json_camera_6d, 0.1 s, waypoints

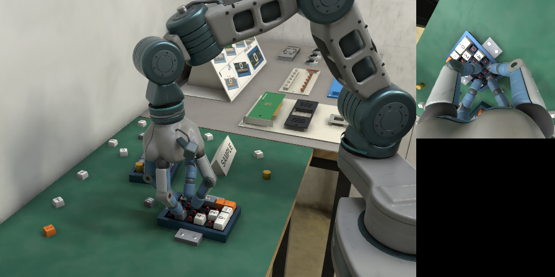R -47 110 833, 13 91 40, -92 -4 38, 27, tips 0 -26 157, 26 0 157, 0 20 154, -26 0 157. Base. Camera 530, 1 -89 -46
{"arm": {"position": [-0.047, 0.110, 0.833], "rotation": [-0.362, 0.420, -0.832, -0.923, -0.038, 0.382], "gripper": 0.027, "thumb": [0.000, -0.026, 0.157], "index": [0.026, 0.000, 0.157], "middle": [0.000, 0.020, 0.154], "ring": [-0.026, 0.000, 0.157]}, "base": [0.000, 0.000, 0.000]}

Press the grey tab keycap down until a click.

{"arm": {"position": [-0.067, 0.101, 0.824], "rotation": [-0.361, 0.422, -0.832, -0.922, -0.025, 0.387], "gripper": 0.020, "thumb": [0.000, -0.019, 0.155], "index": [0.016, 0.000, 0.153], "middle": [0.000, 0.017, 0.153], "ring": [-0.015, 0.000, 0.153]}, "base": [0.000, 0.000, 0.000]}
